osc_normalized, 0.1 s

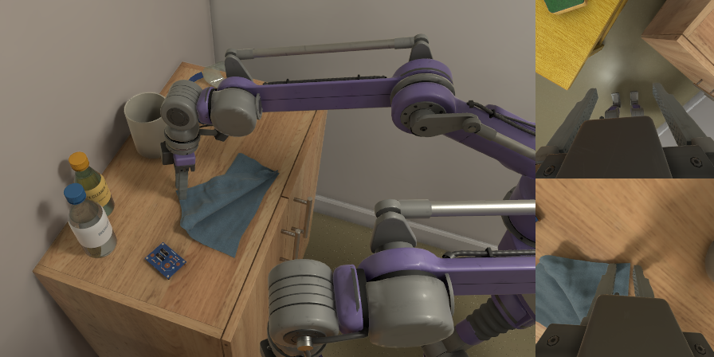R 601 -534 816, 15 1 -99, -11 -99 -3, 24. L 565 -46 974, 0 0 -100, 0 -100 0, 80. Camera 680 132 1686, -24 -56 -79, -92 38 1

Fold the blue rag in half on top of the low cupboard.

[0.001, 0.000, -0.016, 0.000, 0.000, 0.000, 0.41, 0.000, 0.000, 0.000, 0.000, 0.000, 0.000, -1.00]
